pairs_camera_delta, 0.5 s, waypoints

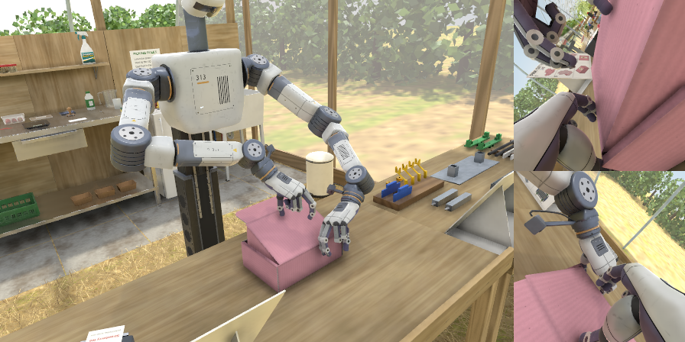R 115 123 1073, 18 91 38, 90 1 -45, 74, tips 15 3 125, 24 92 125, 7 92 125, -10 41 66, -21 39 60. L 230 226 1052, 5 100 -2, 80 -2 59, 68, tips 15 -5 124, 23 -88 125, 6 -88 125, -10 -40 66, -21 -39 60. Base. Camera 669, -7 -93 -36

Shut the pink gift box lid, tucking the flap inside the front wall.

R: position x=-25 y=-40 z=+24 rotation rx=-8.3 ry=+2.6 rz=-5.3 grip=+22 thumb thumb_x=+2 thumb_y=-24 thumb_z=-6 index index_x=+0 index_y=+14 index_z=-1 middle middle_x=+0 middle_y=+15 middle_z=+0 ring ring_x=+0 ring_y=+0 ring_z=+0 little little_x=+0 little_y=+0 little_z=+0 | L: position x=-2 y=-1 z=+3 rotation rx=-0.1 ry=-0.5 rz=-0.2 grip=-1 thumb thumb_x=+0 thumb_y=+0 thumb_z=+0 index index_x=+0 index_y=-1 index_z=+1 middle middle_x=+0 middle_y=+0 middle_z=+0 ring ring_x=+0 ring_y=+0 ring_z=+0 little little_x=+0 little_y=+0 little_z=+0 | base forward=+0 left=+0 turn_left=+0.0
